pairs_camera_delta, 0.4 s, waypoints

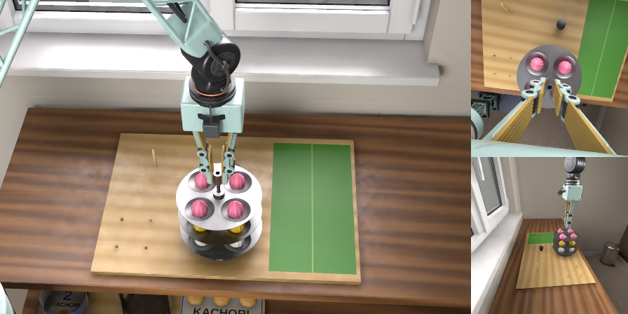R -38 32 1667, 2 67 75, 100 4 -6, 18. Base. Camera 1509, -2 -67 -75

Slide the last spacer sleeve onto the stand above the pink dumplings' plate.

position x=-1 y=+4 z=+4 rotation rx=+0.1 ry=+0.1 rz=-0.1 grip=-8 | base forward=+0 left=+0 turn_left=+0.0
